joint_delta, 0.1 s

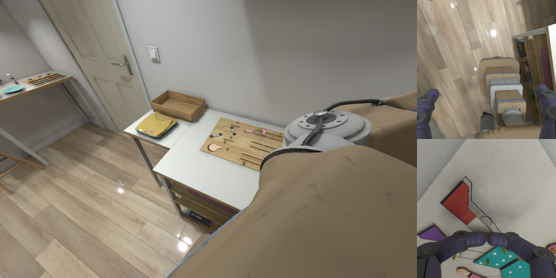R joints 61 135 -132 94 -24 9 81, -165 -664 41, -7 -12 -99, 86 -50 0, 0, tips 0 -8 129, 0 8 130. L joints 155 0 -137 82 -57 70 -105, 384 142 410, 0 0 -100, 0 -100 0, 126, tips 0 75 146, 0 -74 147. Torso joints 513. Base. Head -50 45. Camera 69 -65 585, 45 -54 -71, -77 -64 0

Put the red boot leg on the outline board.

R521491479484504497499500t500516489i500476481 B500500500 E501500
